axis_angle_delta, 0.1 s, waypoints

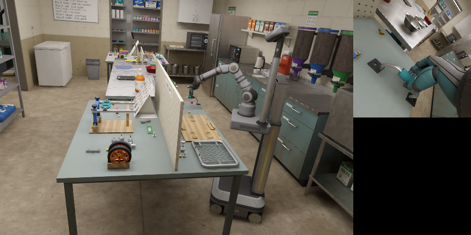R 565 -136 119, 0 0 -100, 45 -89 0, 17, tips 13 24 104, 17 54 105, 4 53 105. Base. Camera 202 2079 831, 20 -90 -38, -97 -24 8

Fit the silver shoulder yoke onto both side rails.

position: -4.1 4.5 8.3; rotation: 0.00 0.01 1.00 18.4; gripper: 0.3; thumb: 0.1 1.2 -0.3; index: 0.0 -0.6 -0.2; middle: 0.0 -0.5 -0.2
base: 0.0 0.0 0.0
